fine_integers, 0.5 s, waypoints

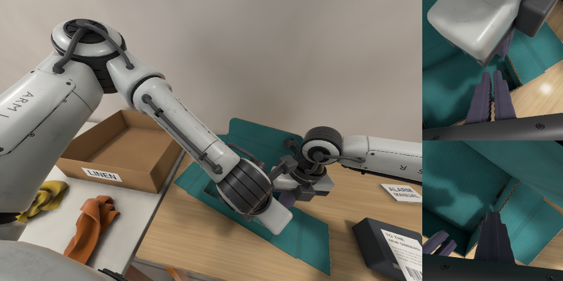R 434 -97 74, 1 0 -100, 26 -97 0, 0. L 391 -41 113, 43 -28 -86, -54 -84 1, 6. Base. Camera 150 31 511, 74 28 -61, 36 -93 0
43355,-9716,7351,31126,4053,170,0,39093,-4130,11348,27702,-8078,7566,565,0,0,0

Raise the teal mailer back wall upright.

43156,-9676,6736,31166,4066,-40,0,41674,4023,12332,30163,-5281,3353,2400,-17,-2,1
